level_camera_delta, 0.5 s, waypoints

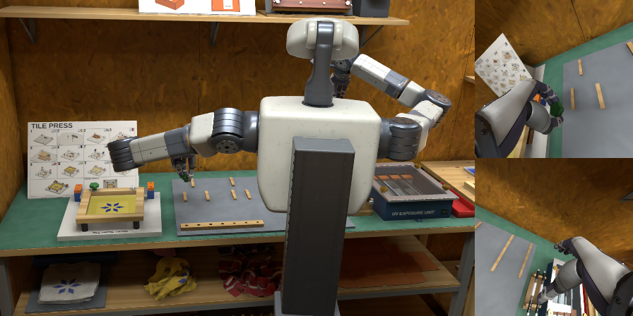R 364 463 1789, 0 100 0, 4 0 100, 96, tips 15 -12 123, 21 106 124, 4 106 125, -13 107 122, -28 104 102. L -165 740 1731, 0 100 0, 58 -1 -81, 28, tips 15 -24 124, 23 -68 125, 6 -68 125, -10 -42 56, -22 -41 51. Base. Camera 869, 1 36 93, 100 -4 0

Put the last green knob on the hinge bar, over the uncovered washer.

R500500500 L344503493501448501485t502477493i498511497m499510496r500500500l501500500 B500500500
